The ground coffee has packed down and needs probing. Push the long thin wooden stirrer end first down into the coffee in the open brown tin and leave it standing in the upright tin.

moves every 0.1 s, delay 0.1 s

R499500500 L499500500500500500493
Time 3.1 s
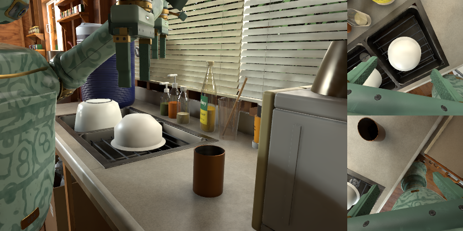C514 R484515378500600499483499402110e450471315 L488505497500600500483500401110e477479431

L504501499500501498500
L513503498499502494488
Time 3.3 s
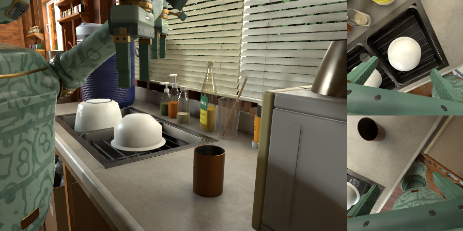C514 R484515378500600499483499402110e450471315 L488505497500600500483500401103e477479431

R500499500 L523505496498504490500
L530507495497506487493
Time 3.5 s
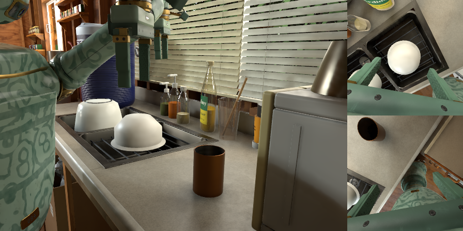C514 R484515377500600499483499402110e450471315 L491506496506600499481500402096e477480430

L534508495497507485500
L536508494497507484493
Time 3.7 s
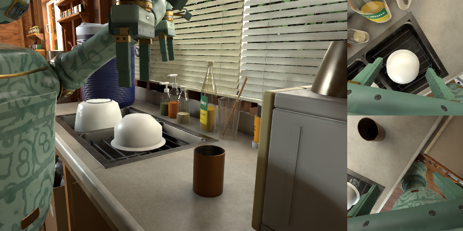C514 R484515378500600499483499402110e450471315 L498508495515599496477500403089e478481431

L537508494496506483500e506510501
L538508493496507482493e505509500
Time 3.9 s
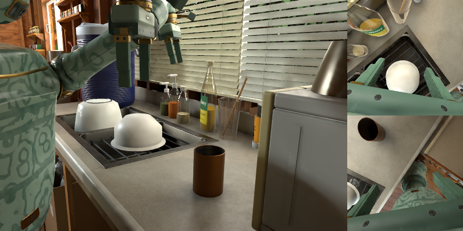C514 R484515378500600499483499402110e450471315 L506510494526596493472501404082e480484431

L538508493497507482500e507512502
L538508493497507483493
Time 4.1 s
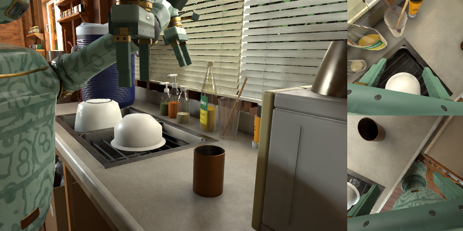C514 R484515378500600499483499402110e450471315 L514511493537592489467502406075e481485431

L538507493496507483500e508515504
L537506493496507483492e507515502
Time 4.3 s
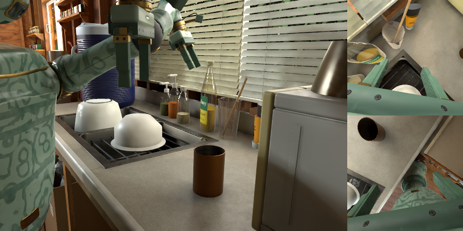C514 R484515377500600499483499402110e450471315 L522513491547587486463505407068e483489432

L536507493496506482500e508517503
L536506493497506482500
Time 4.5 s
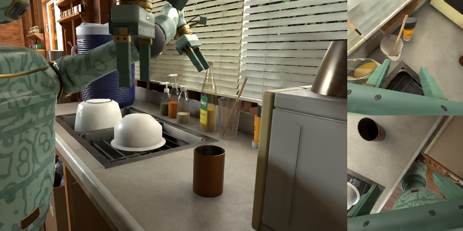C514 R484515378500600499483499402110e450471315 L530515490556580481459507409060e484492433

L536507493497507483500
L534506494497507484500
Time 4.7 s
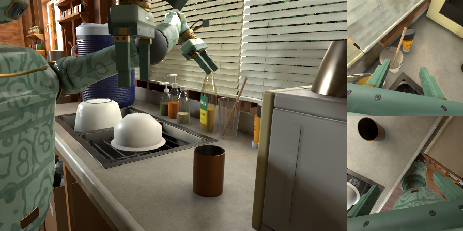C514 R484515378500600499483499402110e450471315 L538516489565572477456511411060e486496433

L528505495497505486500
L521503496497504489500
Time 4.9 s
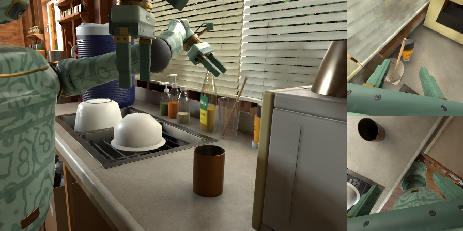C514 R484515378500600499483499402110e450471315 L545517488571565472453514413060e488501435

L512502497498502493500
hold
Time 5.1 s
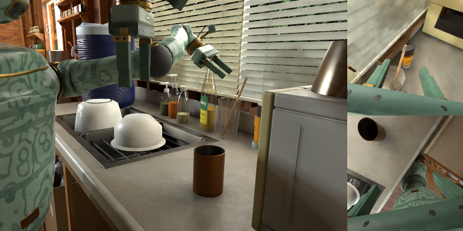C514 R484515378500600499483499402110e450471315 L549518487574559469452515414060e489505436

hold
L500499500
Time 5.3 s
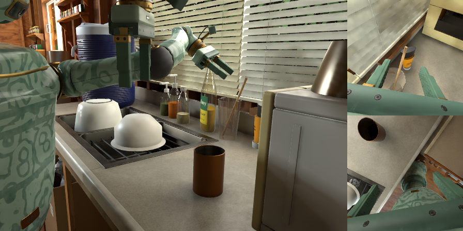C514 R484515378500600499483499402110e450471315 L550518487575558469452516414060e489506437

L500499500
L501501500500500500495
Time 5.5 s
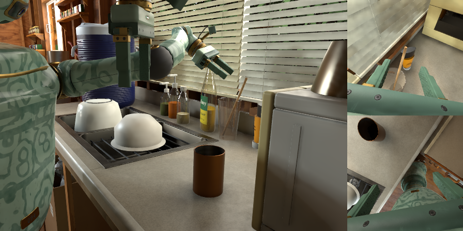C514 R484515378500600499483499402110e450471315 L550518487575558469452516414060e489506437

L508505497
L516510494501501499495
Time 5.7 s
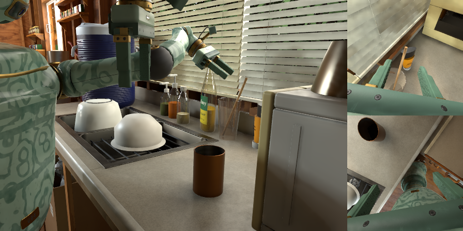C514 R484515378500600499483499402110e450471315 L550519487575558469452516414055e489507437

L521513493
L522515492500500500495
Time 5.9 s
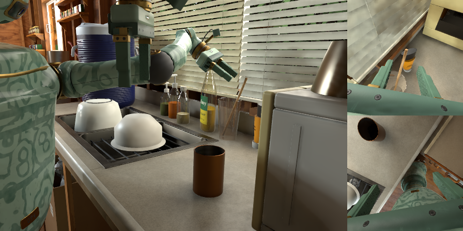C514 R484515378500600499483499402110e450471315 L554521486575558469451517414050e490510437

L520515492
L518514491500500499495
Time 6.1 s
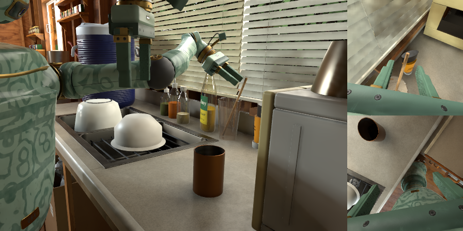C514 R484515378500600499483499402110e450471315 L559525484575558469451516414045e491513437

L516512492
L513510494
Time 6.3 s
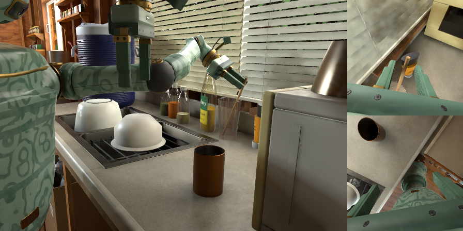C514 R484515378500600499483499402110e450471315 L563528482575558469451517414040e491516437

L507506496
hold
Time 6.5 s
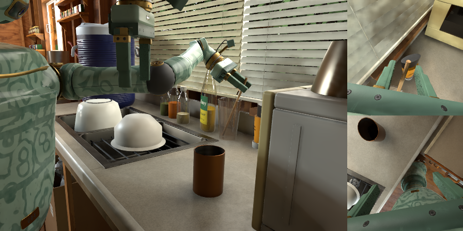C514 R484515378500600499483499402110e450471315 L566530481575558469451517414040e491517437

L500499500
hold
